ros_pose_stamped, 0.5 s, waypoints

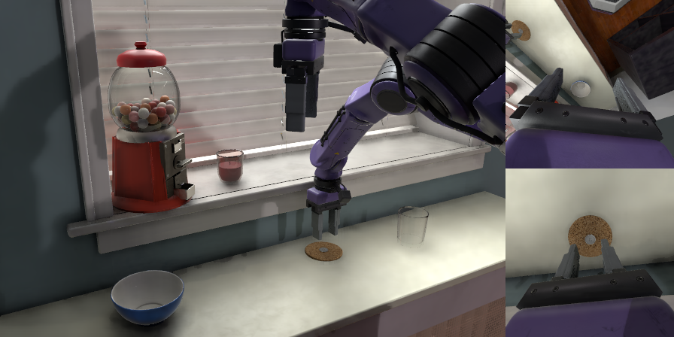R 499 -485 708, -1 0 -100, 67 74 0, 42. L 493 -88 1101, 0 0 -100, 0 100 0, 94. Camera 346 671 1273, 28 -91 -32, -96 -29 0
right_pose: {position: {x: 0.4992, y: -0.4854, z: 0.7083}, orientation: {x: -0.362, y: -0.932, z: 0.000, w: 0.004}}
right_gripper: {position: 0.0420}
left_pose: {position: {x: 0.4932, y: -0.0876, z: 1.1015}, orientation: {x: 0.001, y: -1.000, z: 0.000, w: 0.000}}
left_gripper: {position: 0.0940}

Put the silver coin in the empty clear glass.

right_pose: {position: {x: 0.5011, y: -0.4848, z: 0.6983}, orientation: {x: -0.374, y: -0.928, z: 0.002, w: 0.001}}
left_pose: {position: {x: 0.4921, y: -0.0871, z: 1.1020}, orientation: {x: 0.001, y: -1.000, z: 0.000, w: 0.000}}
